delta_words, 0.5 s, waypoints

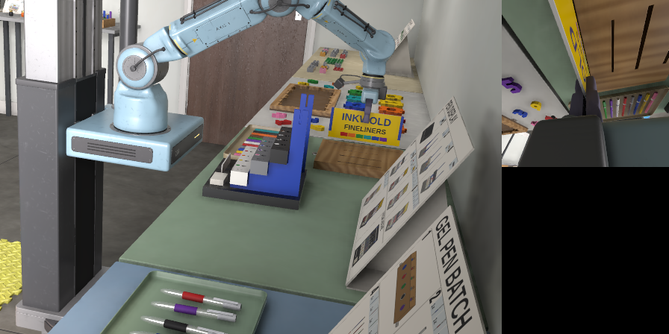R 360 388 1691, -1 100 -4, -21 -4 -98, 2. Base. Camera 494, 3 31 95, 100 -9 0

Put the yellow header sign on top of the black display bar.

R left 21 up 87 near 35 cw 8 close 1 B500500500
